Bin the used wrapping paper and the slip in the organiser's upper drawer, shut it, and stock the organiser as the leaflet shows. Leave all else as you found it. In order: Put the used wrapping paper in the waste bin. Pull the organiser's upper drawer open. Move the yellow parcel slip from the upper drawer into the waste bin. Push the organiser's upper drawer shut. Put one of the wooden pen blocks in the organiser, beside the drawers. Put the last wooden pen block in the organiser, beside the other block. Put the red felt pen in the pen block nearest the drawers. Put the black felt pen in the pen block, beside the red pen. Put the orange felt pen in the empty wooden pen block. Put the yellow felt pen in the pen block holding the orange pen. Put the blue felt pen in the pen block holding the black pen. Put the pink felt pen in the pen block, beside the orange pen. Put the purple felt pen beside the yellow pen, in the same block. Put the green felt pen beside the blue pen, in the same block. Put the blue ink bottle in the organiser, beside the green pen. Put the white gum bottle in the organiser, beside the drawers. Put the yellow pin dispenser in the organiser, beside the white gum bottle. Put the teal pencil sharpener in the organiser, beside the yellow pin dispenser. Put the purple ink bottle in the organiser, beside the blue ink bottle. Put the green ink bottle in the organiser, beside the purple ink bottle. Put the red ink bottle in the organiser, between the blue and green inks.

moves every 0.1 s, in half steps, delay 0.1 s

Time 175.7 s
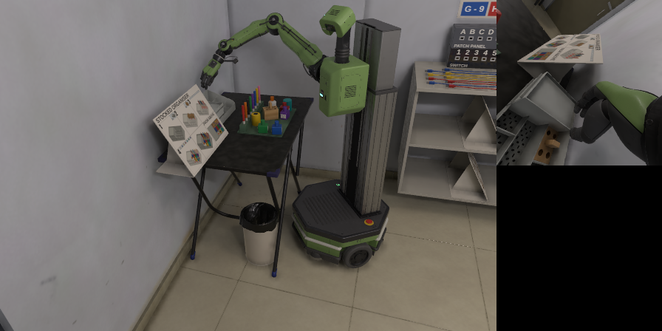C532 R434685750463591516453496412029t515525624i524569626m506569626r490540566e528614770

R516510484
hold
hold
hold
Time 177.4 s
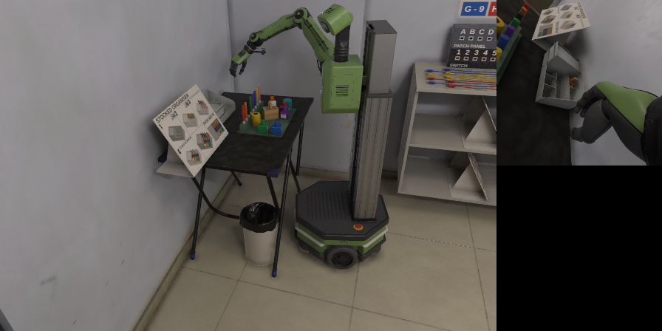C532 R473687805474594522423493437029t515525624i524569626m506569626r490540566e565614794

R498500496
R496500495
hold
hold
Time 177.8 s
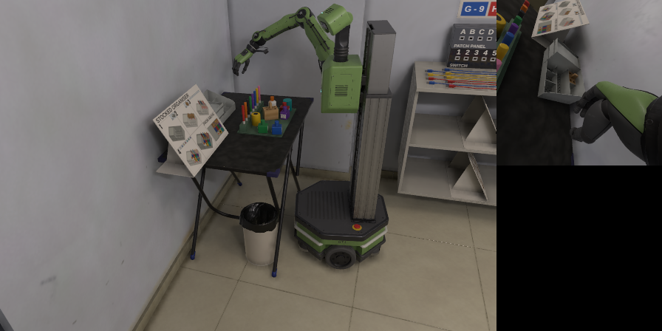C532 R475687807475594523421494438029t515525624i524569626m506569626r490540566e569614795

R500500500500500500500
hold
hold
R504492483494500498500
R511484464486502495500
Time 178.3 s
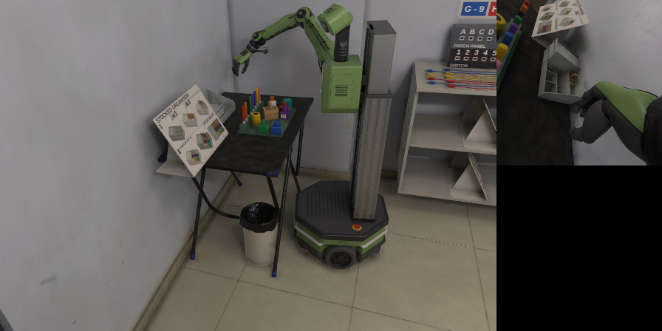C532 R475687807475594522421494438029t515525624i524569626m506569626r490540566e568614795

R519482442479504492500
R528486426472504488500
R536492415469504485500
R541498411468506482500
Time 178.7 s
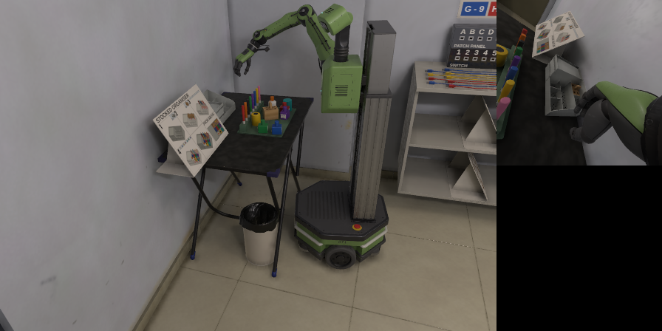C532 R480684793482598507419489442029t515525624i524569626m506569626r490540566e571611794

R546502408469506481500
R548506409469506481500
R551508411471506479500
R556512414472506478500
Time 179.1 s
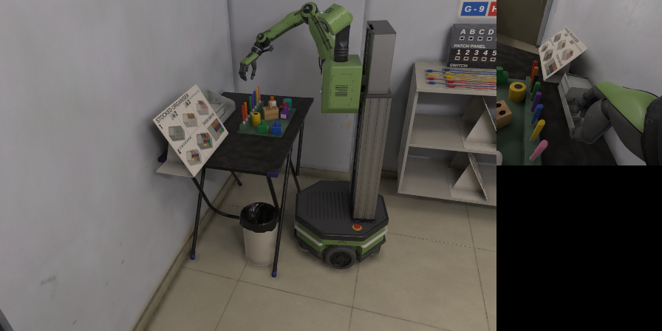C532 R489685773495599486415488448029t515525624i524569626m506569626r490540566e575608793

R557516416473506476500
R558520418475506477500
R561526421477506477500
R563532425477506477500
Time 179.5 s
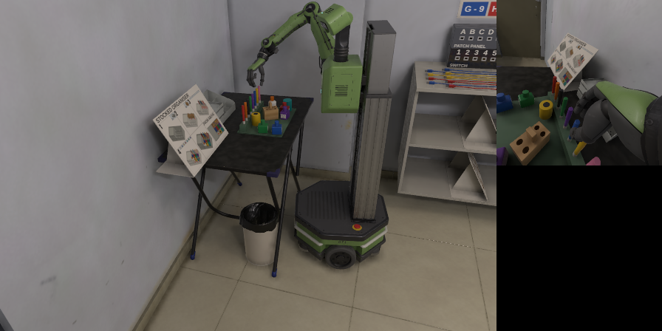C532 R502689755510594468411493454029t515525624i524569626m506569626r490540566e578608794

R559540434481508479500
R551546445484508484500
R538546463491506489500
R524538480495504494500
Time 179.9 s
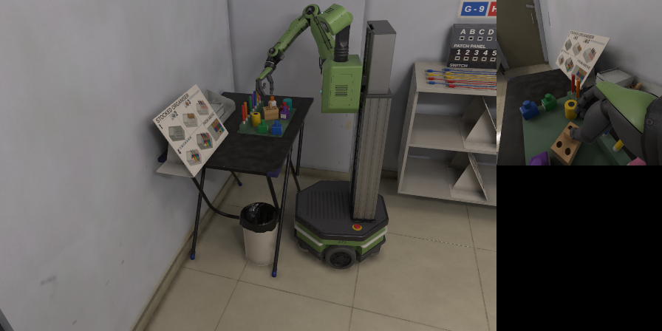C532 R514697741520587455409500460029t515525624i524569626m506569626r490540566e579611797

R510522493
R504508498
hold
hold
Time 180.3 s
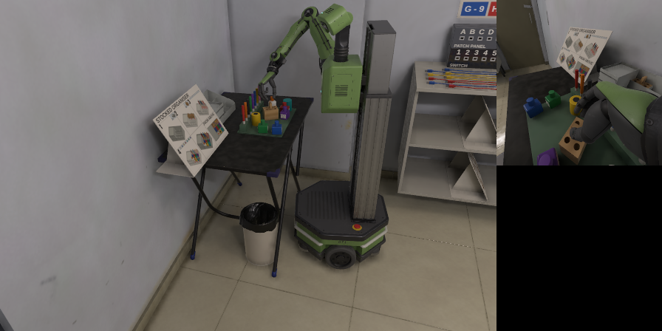C532 R516701739521586453408501461029t515525624i524569626m506569626r490540566e577615798

hold
hold
hold
R499500502
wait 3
R500518500500506500500
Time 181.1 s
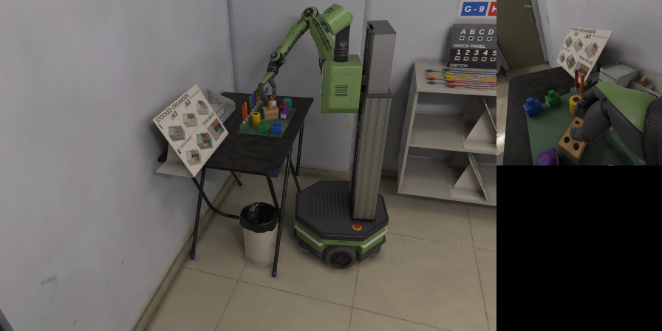C532 R516701739521586454408501461029t515525624i524569626m506569626r490540566e577615798

R500534500500512500500
R502538501500512500500
R502530501500512500500
R500522500502510501500
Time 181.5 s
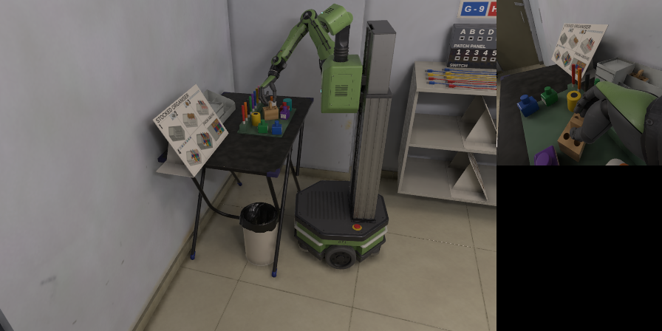C532 R516707740518586452406501467029t515525624i524569626m506569626r490540566e577618800

R500518500502510501500
R500510500
hold
hold
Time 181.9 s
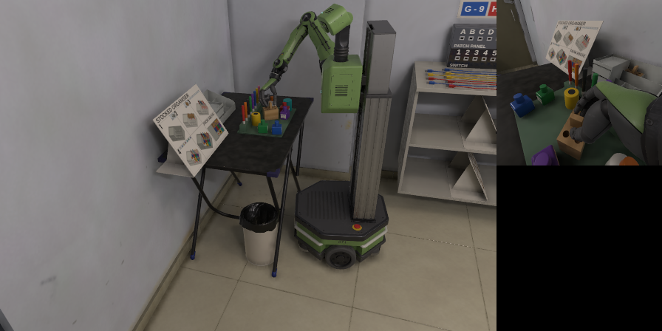C532 R516711740515586452404501473029t515525624i524569626m506569626r490540566e576621802

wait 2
R500500500t500504500i500494500m500494500
hold
Rt500504501i500494500m500494500
Rt500504501i500494500m500494500
Rt500504500i500494500m500494500
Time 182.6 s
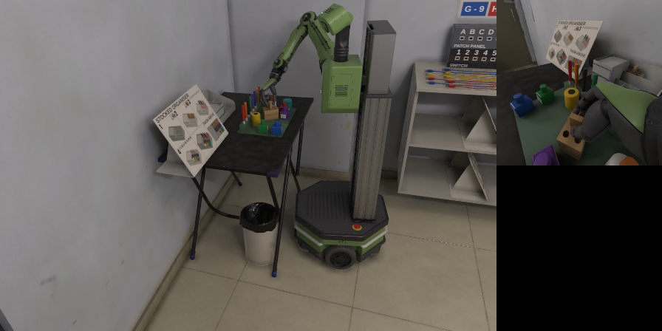C532 R516711740515586452404501473020t515528624i524563626m506563626r490540566e576621802

Rt500506500i500494500m500494500
Rt500507499i500498499m500494499
Rt500501499m500496499
Rt501511496i499492497m500495497r500500499
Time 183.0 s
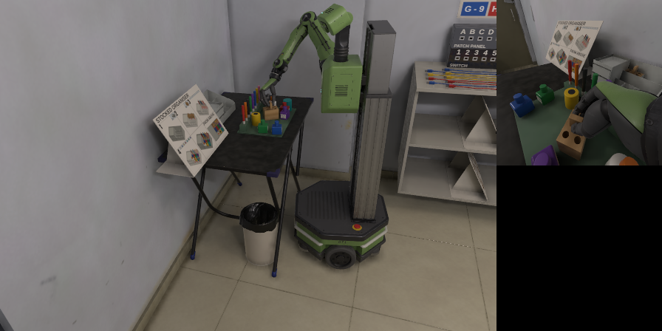C532 R516711740515586452404501473009t515533625i524558626m506557626r490540566e576621802

Rt502521492i498487496m499490495r500500497
Rt503529488i497485495m499487493
Rr500500497
Rt504528488r500500497
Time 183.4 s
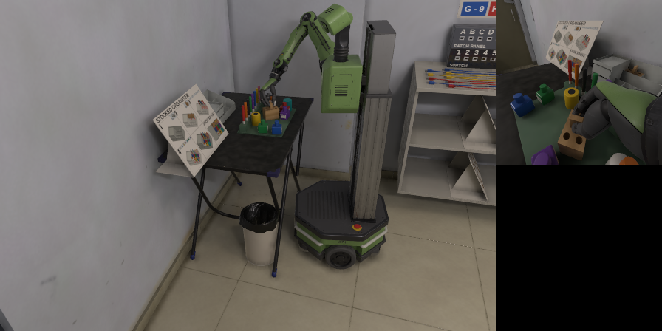C532 R516711740515586452404501473006t514534624i524555625m507556625r490540563e576621802

Rr500500497
Rt505528488r500500497
hold
Rm497486492r500501497
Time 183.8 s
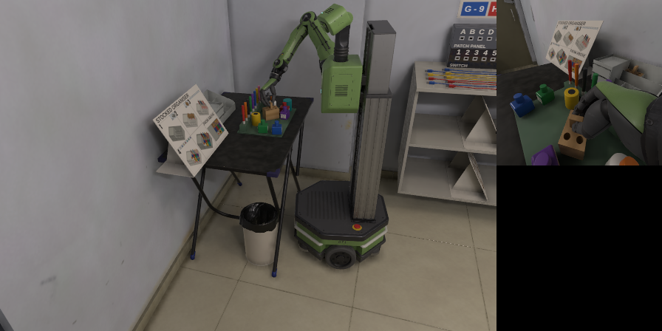C532 R516711740515586452404501473006t514535624i524555625m508556625r490540560e576621802

R500496500
R500486500e502488501
R500470500r500501499e502472501
R501456498e500458500
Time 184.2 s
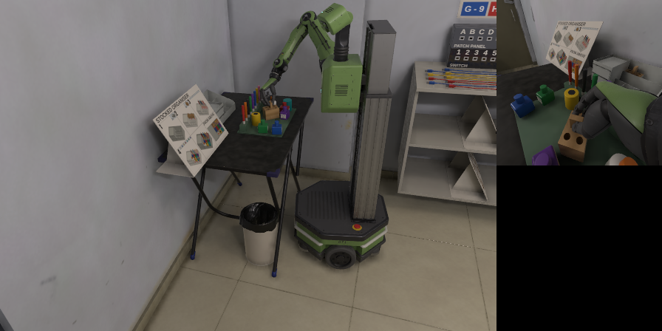C532 R516709740515586451404501473006t514534624i524556626m503556625r490541557e576620802

R501444498500500500500e501448498
R500440500m502487493r500502499e502446497
R502444501e501450498
R502450501e500452500
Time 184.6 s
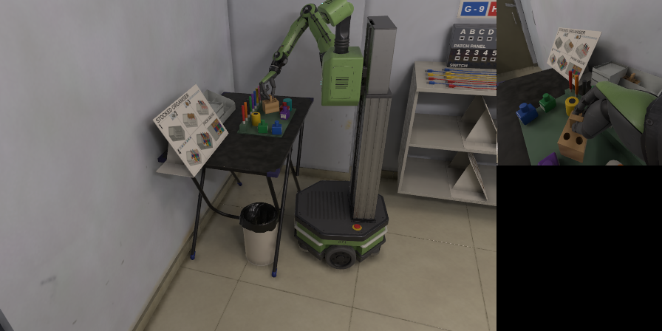C532 R516699739515586451404501472006t514534624i524556626m504556625r490542556e577610802

R503452502e500454500
R503454502e500454500
R503454502e500456500
R502460501e500460503
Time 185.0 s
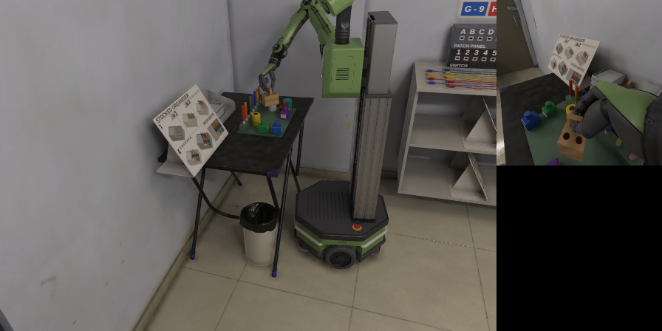C532 R516689739515586451404501472006t515534624i524556626m506556625r490544555e577600801

R502472501e499470504
hold
R500496500i496486493
hold
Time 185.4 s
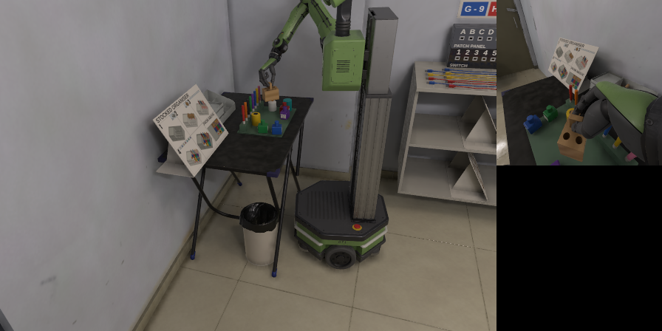C532 R516683740515586451404501473006t515534624i524556626m506556625r490544555e576594802

hold
hold
hold
R500492500e500492500
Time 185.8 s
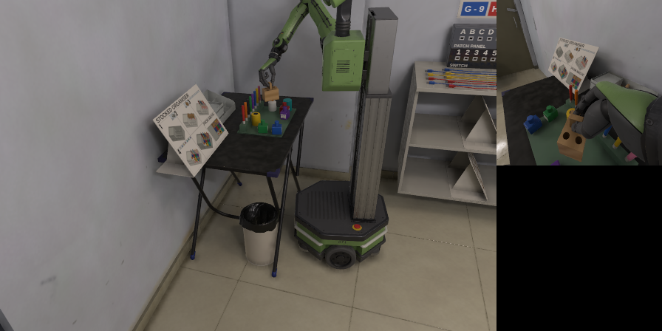C532 R516683740515586451404501473006t515535624i523556625m506556625r490544555e576594802

R500484500e500484500
R501482498e500484500
hold
hold
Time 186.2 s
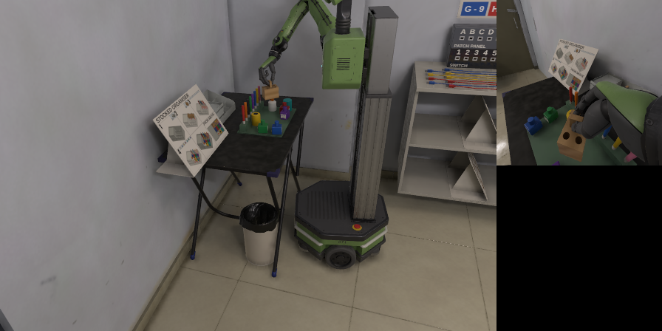C532 R516680739515586451404501473006t515535624i523556625m506556625r490544555e576591802

hold
hold
hold
B500500504
Ri498486495 B500500514
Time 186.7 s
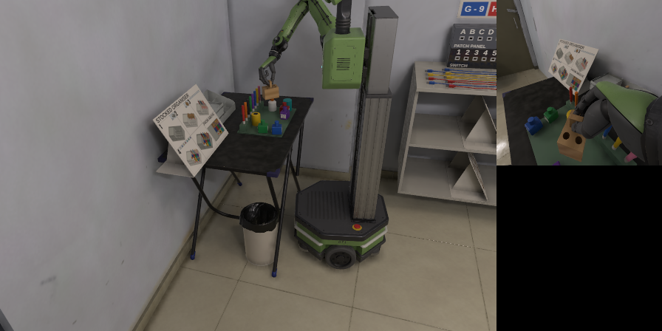C532 R516680739515586451404501473006t515535624i523556625m506556625r490544555e576591802

B500500528
B500500542
B500500553
B500500563
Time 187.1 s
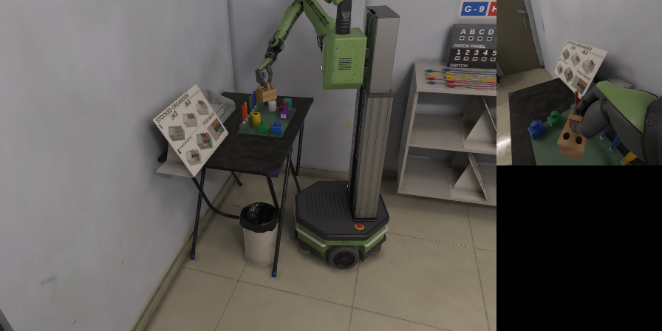C532 R511680731519586453407501464006t515534624i524556626m506556625r490544555e568591799

B500500570
B500500575
R501498498 B500500578
B500500579
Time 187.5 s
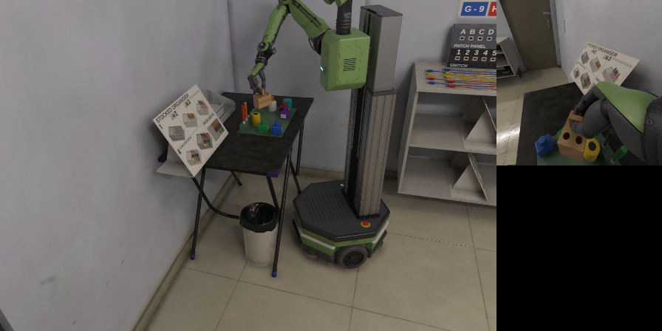C532 R504680710528586458416501446006t515535624i524556626m506556625r490544555e546591789

B500500576
R500498500 B500500571
B500500564
B500500555
